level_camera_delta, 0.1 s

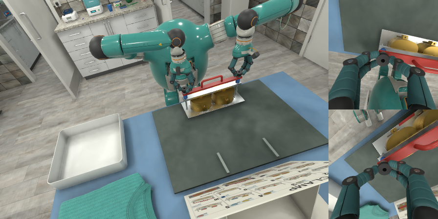R -3 521 652, 2 100 -3, 96 -3 -28, 19, tips 0 -18 144, 12 19 146, -12 19 147. L 261 522 715, -2 100 0, -93 -1 -38, 20, tips 0 20 145, 12 -17 146, -12 -17 146. Base. Camera 686, -13 70 71, 98 18 0

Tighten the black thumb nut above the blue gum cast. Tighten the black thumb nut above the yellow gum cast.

R499500501500555500485t500528485i500476490m500474489 L499499501499555500485t500469484i500522490m500524489 B500500500
